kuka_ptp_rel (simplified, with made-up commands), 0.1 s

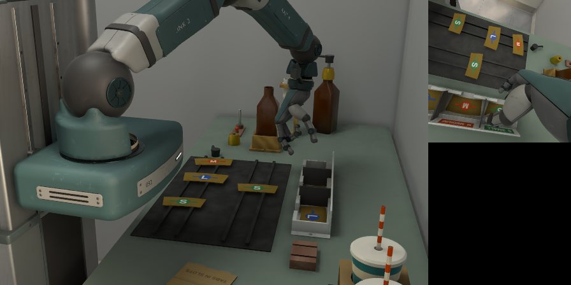R joints -65 56 68 65 -91, 332 502 98, 50 -35 -79, -77 24 -59, 38, tips 15 11 125, 15 83 125, 6 43 74. Torso joints 647. Base. Camera 474 -734 526, -27 91 -33, 96 29 0

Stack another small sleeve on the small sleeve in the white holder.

PTP_REL {A1 0.05, A2 0.15, A3 0.72, A4 0.72, A5 10.72}
GRIP(38.1)
